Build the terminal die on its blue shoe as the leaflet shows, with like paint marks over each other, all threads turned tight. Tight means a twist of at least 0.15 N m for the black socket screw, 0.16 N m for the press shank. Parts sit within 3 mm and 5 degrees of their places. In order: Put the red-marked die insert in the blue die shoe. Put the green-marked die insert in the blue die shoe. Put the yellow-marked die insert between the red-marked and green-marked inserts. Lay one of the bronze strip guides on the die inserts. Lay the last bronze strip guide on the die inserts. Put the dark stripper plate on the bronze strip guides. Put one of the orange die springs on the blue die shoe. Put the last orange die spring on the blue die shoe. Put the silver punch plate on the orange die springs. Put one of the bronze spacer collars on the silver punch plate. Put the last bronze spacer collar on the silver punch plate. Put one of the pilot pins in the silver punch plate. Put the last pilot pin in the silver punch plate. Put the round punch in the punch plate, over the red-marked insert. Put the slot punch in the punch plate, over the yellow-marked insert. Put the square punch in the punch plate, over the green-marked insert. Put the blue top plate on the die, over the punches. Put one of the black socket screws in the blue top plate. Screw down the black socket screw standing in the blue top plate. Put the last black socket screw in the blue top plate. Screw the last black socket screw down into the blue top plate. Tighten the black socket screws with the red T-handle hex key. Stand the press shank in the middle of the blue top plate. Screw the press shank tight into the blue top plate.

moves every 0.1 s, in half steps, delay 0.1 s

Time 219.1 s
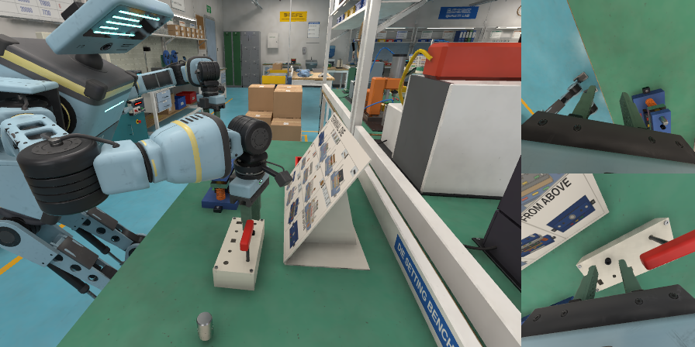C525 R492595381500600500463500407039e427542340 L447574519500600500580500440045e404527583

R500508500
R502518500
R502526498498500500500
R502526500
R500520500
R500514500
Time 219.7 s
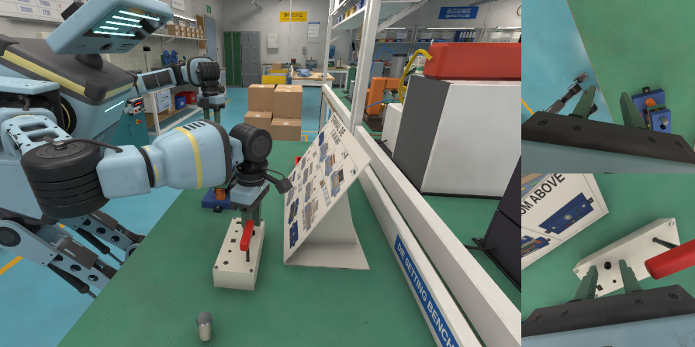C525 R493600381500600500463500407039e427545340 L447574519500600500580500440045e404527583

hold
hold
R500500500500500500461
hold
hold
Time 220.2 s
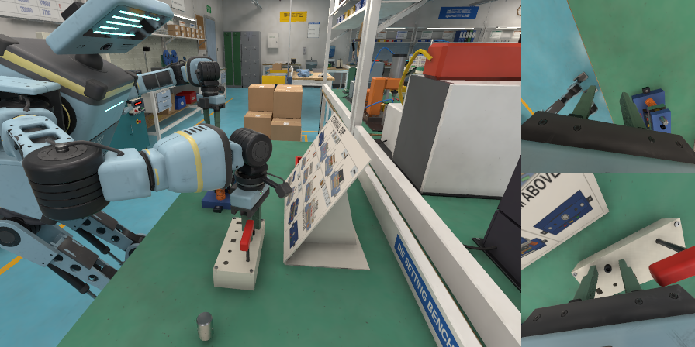C525 R493601380500600499463500407032e427545340 L447574519500600500580500440045e404527583

hold
hold
hold
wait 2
R500488500502500500500
R500476500
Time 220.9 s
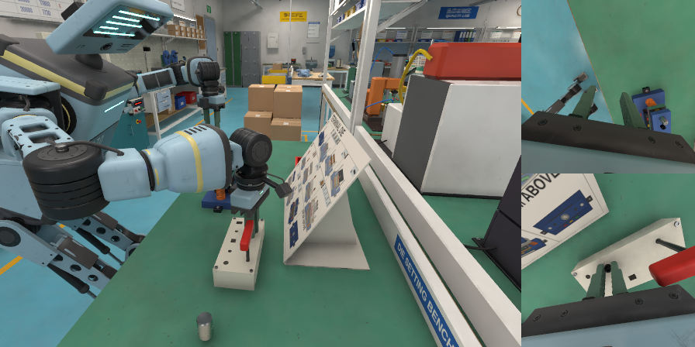C525 R492601380500600500463500407012e427545340 L447574519500600500580500440045e404527583

R500466500
R498460502
R497456508500492500500
R492458517500480500500
R486454536500462500500
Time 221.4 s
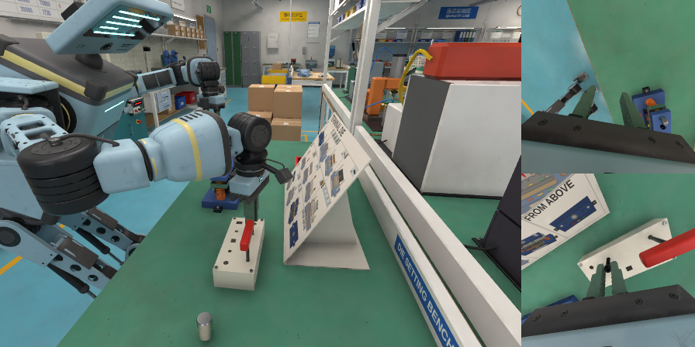C525 R492592381500600500465501406012e427542340 L447574519500600500580500440045e404527583

R479450554500448500500e513476513
R473450567498440500500
R469450571498436500500
R467450576500434500500
R467456576500436502500
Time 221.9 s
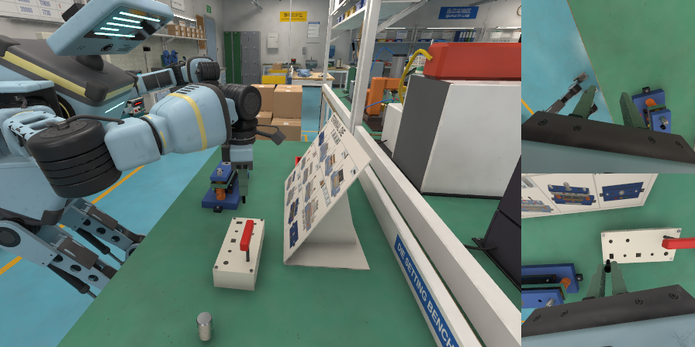C525 R486579396501600500512500401012e431537344 L447574519500600500580500440045e404527583

R468460578500436500500
R468464580500436500500
R466470582500436500500
R466476584500436500500
R464486586500436500500e525472550
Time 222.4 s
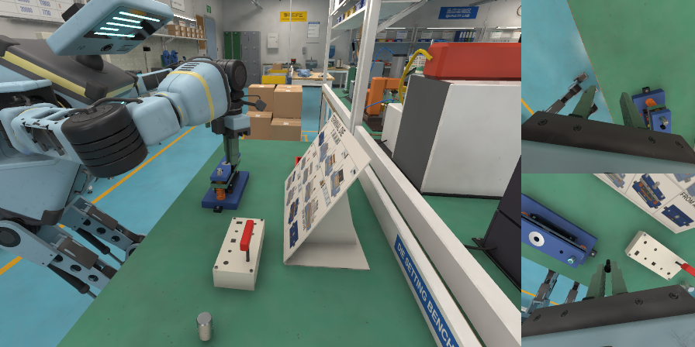C525 R478569417500600500567500425012e438533354 L447574519500600500580500440045e404527583

R464496584500436500500e521466548
R467512576500440500500
R474528563500448500500
R484538542500458500500
R490540523502468500500
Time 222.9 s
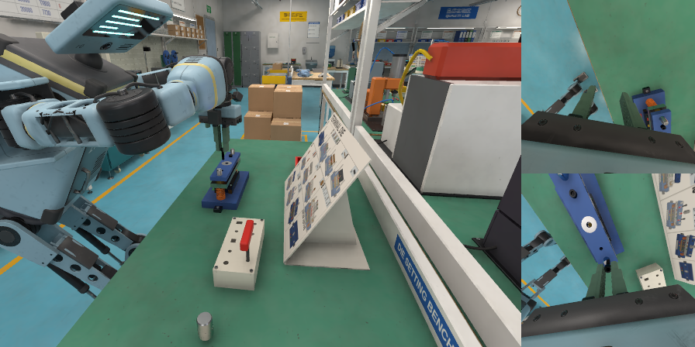C525 R469571439500600500597500478012e445530368 L447574519500600500580500440045e404526583

R495532511502482500500
R498520504
R500508502
hold
hold
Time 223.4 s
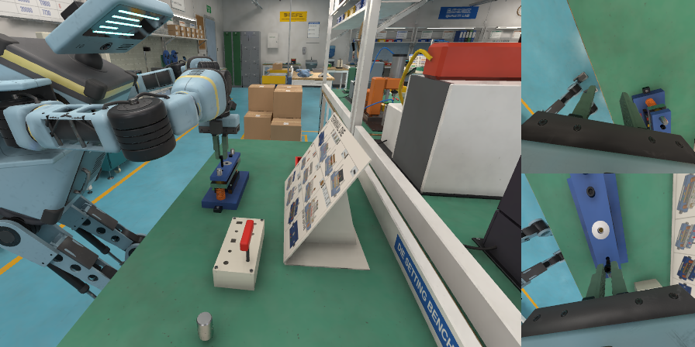C525 R468577441500600500599500489012e445533369 L447574519500600500580500440045e404526583

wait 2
R500502500
R500506498
R498510498
R498512500
R500512500
R500510500
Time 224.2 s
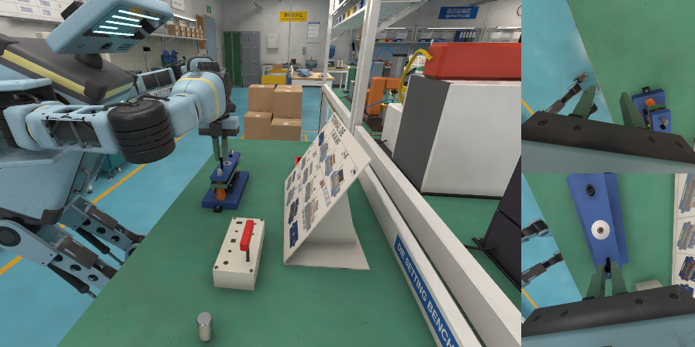C525 R467578441500600501599500488012e445534368 L447574519500600500580500440045e404526583

R500510500
R500510500
R500510500
R500510500
R500512500
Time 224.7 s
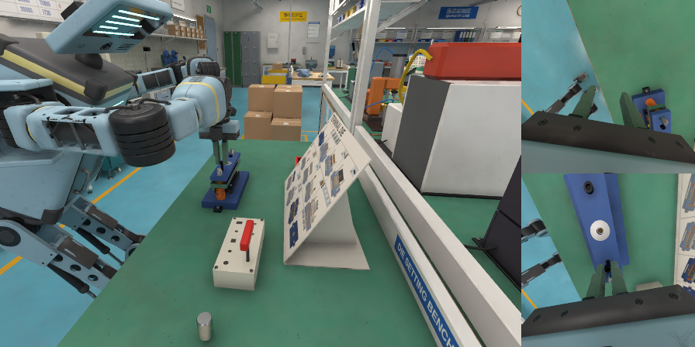C525 R467581441500600500599500488012e445536368 L447574519500600500580500440045e404526583

R500512500
R500510500
R500510500
R500510500
R500508500
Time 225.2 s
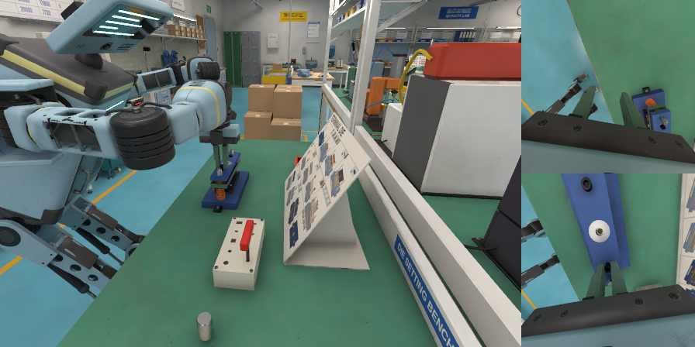C525 R468584441500600500599500488012e445537368 L447574519500600500580500440045e404526583

hold
hold
R500502500500548500500
R500502500500594500500e500494500
R502502500500612502500
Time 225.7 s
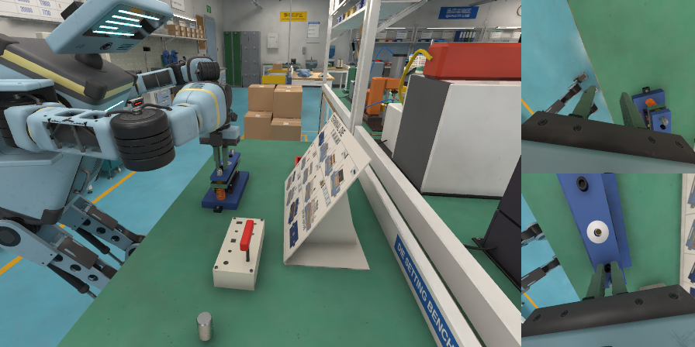C525 R467585441500600500597500475012e445538368 L447574519500600500580500440045e404526583

R502502500500614502500
R502502500500614502500
R502502500502614500500
R502502500500612500500e500492500
R502502500500612502500
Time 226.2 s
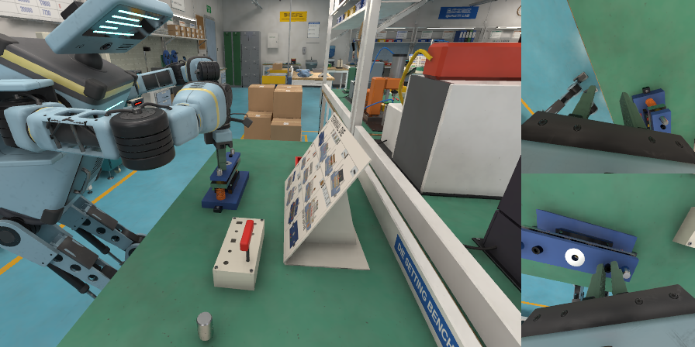C525 R467585441500600500526500403012e445537368 L447574519500600500580500440045e404526583

R502502500502612502500
R504502498502614502500
R504502498500616500500
R504502498500614500500e500494500
R502502498500612502500
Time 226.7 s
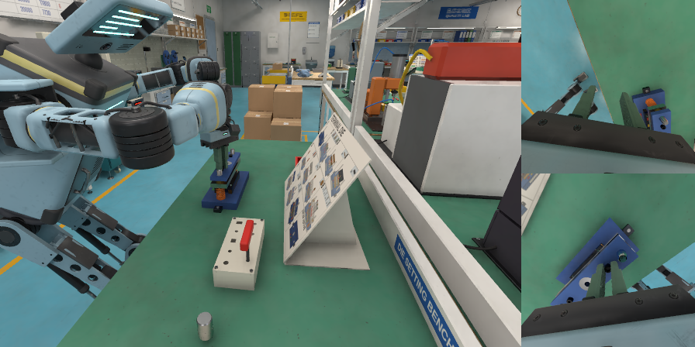C525 R467585441500600500422500438012e445536368 L447574519500600500580500440045e404527583

R502502498500598502510
R502502498500522500507
R502500498500438500500
R500498500500398498500
R500500502500392498500e500496500
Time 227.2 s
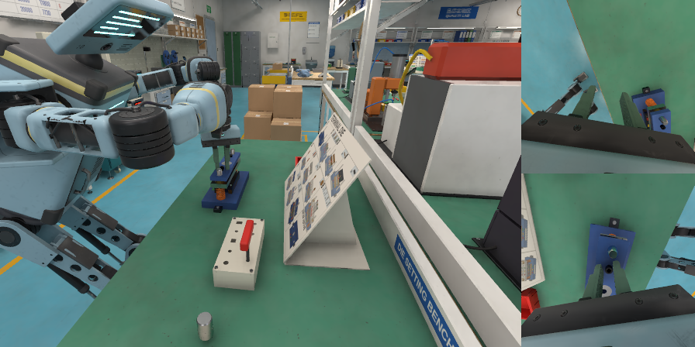C525 R468586441500600501407500462019e445537368 L447574519500600500580500440045e404527583

R500500500498390498500
R500500500498390498500
R498500500500390498500
R498500500500390500500
R500500500500390500500
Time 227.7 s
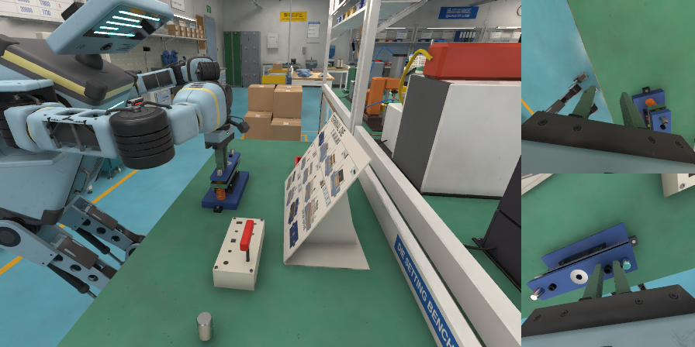C525 R468586441500600500483500401019e445537368 L447574519500600500580500440045e404527583

R500500502500390498500e500496500
R500500500500392498500
R500500500500408498488
R500502500500482500500
R500500500500562500500
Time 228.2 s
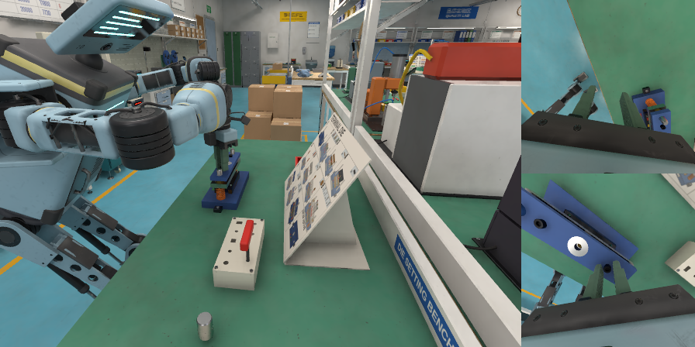C525 R467586441500600501574500433013e445537368 L447574519500600500580500440045e404527583

R502500498500602502500
R502500498500610502500e500494502
R502500498500612502500
R502500498500612500500
R502500498500610500500
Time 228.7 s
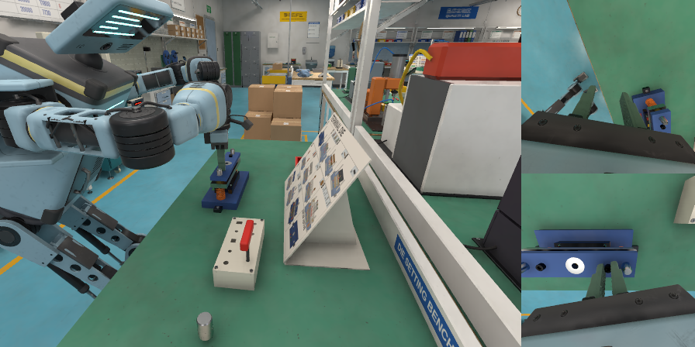C525 R467586441500600501500501400012e445537368 L447574519500600500580500440045e404526583

R502500498500608502500
R502500498500608502500e500494500
R502500498500610502500
R502500498500610500500
R502500498500594500510
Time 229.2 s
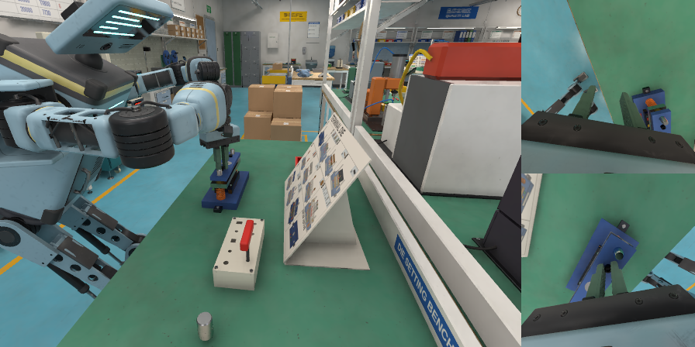C525 R467586441500600501410500457012e445537368 L447574519500600500580500440045e404527583

R502500498500516500507
R502500500500432500500e500496500
R500500500498390500500
R500500500498382498500
R500500500500382498500
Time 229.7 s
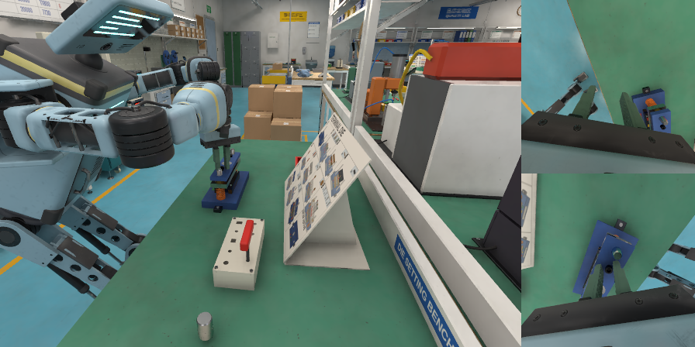C525 R468586441500600500419500441019e445536368 L447574519500600500580500440045e404527583

R500500500500380498500
R500500500500380498500e500498500
R500500500500382498500
R500500500500382498500
R500500500500382498500
